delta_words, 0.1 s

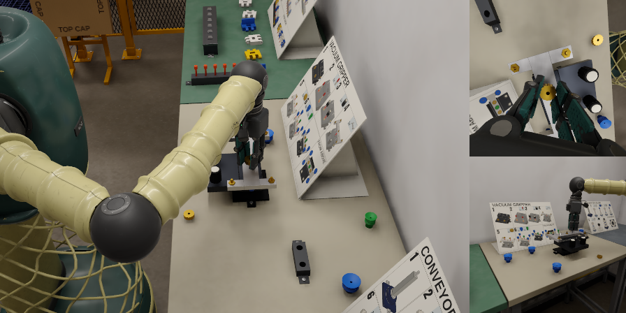R 12 870 1016, 0 100 0, -87 0 50, 25. Camera 1017, -2 65 76, 100 3 0

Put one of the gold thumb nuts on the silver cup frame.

R down 5 close 25
